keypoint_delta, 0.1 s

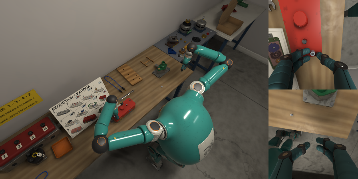R 449 992 950, -1 100 0, 56 1 83, 16, tips 0 -17 145, 12 16 147, -12 16 146. L -127 1110 546, 0 100 0, 57 0 -82, 16, tips 0 17 145, 12 -16 146, -12 -15 146. Base. Camera 1195, 2 81 59, 100 -2 0

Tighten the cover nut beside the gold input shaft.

R500500500t500500500i500500500m500500500 L501500501508499516492499483i500500500m500500500 B500500500
